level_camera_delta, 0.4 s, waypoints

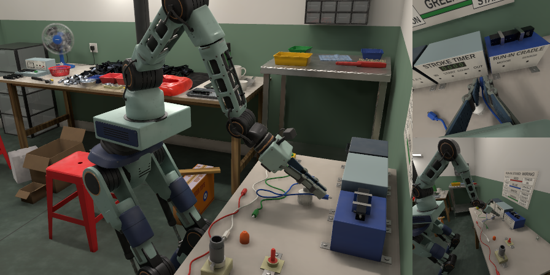R 298 521 925, 74 61 -27, -33 0 -94, 12. Camera 1359, -1 36 93, 100 2 0

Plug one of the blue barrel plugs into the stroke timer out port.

R512501498501500500488
